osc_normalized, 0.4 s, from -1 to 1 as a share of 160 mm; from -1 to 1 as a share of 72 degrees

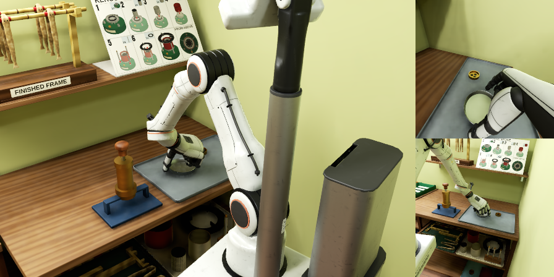R 603 -329 34, 34 -15 -93, -39 -92 1, 82, tips 22 -5 177, 21 136 178, 9 62 105, -14 57 93, -30 56 84. Base. Camera -371 759 923, 54 -69 -47, -78 -62 2

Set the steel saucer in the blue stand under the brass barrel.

[0.009, -0.005, -0.027, 0.000, 0.000, 0.000, -0.13, 0.000, 0.001, -0.012, -0.003, 0.003, -0.011, 0.000, 0.000, 0.017, 0.000, 0.000, 0.013, 0.000, -0.006, 0.019, 0.000, 0.000, 0.000]
